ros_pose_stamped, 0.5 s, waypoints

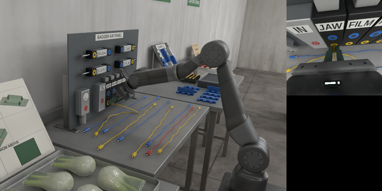R 755 -40 87, 71 1 -70, 0 -100 0, 12. Base. Camera 53 1123 538, 40 -87 -29, -90 -43 6
pose: {position: {x: 0.7549, y: -0.0399, z: 0.0873}, orientation: {x: -0.923, y: -0.001, z: -0.384, w: 0.003}}
gripper: {position: 0.0121}
base: {forward: 0.0000, left: 0.0000, turn_left: 0.000}

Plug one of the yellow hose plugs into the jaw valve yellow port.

pose: {position: {x: 0.7592, y: -0.0397, z: 0.0870}, orientation: {x: -0.921, y: -0.001, z: -0.390, w: 0.001}}
gripper: {position: 0.0000}
base: {forward: 0.0010, left: 0.0000, turn_left: 0.000}
